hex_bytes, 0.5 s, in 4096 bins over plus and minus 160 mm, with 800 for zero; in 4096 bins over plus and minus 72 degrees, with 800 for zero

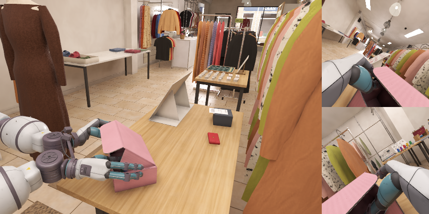R -102 470 587, 78 31 55, 62 -27 -73, 118, tips 21 -12 152, 30 127 154, 6 127 155. L -186 468 800, 94 31 14, 6 25 -97, 1, tips 22 -49 153, 30 -71 155, 6 -70 153. Base. Camera 581, 1 38 92, 100 -4 0

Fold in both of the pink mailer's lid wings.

7F47BD71D800800800024800800800800800800800800800800800800800800800FFF800800800800800800800800800800800800
